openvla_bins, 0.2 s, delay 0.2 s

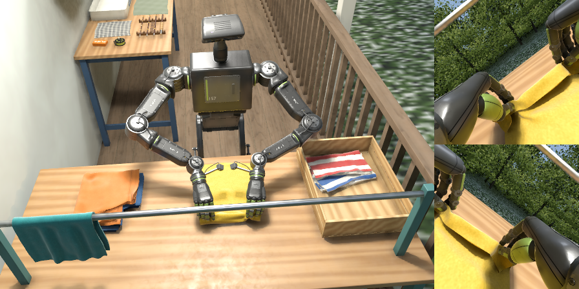R -26 291 1590, 17 96 21, 18 18 -97, 0, tips 17 39 125, 22 55 127, 2 51 126, -13 47 121, -28 49 109. L 133 282 1596, -8 97 21, 11 -20 97, 1, tips 17 -39 124, 23 -55 127, 8 -54 126, -13 -47 122, -28 -49 110. Base. Camera 2119, -3 -75 -66

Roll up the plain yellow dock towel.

128 132 131 120 130 129 0 128 128 128 128 128 128 128 128 128 128 128 128 128 128 128 128 131 131 119 129 128 0 128 128 128 128 128 128 128 128 128 128 128 128 128 128 128 128 128 128
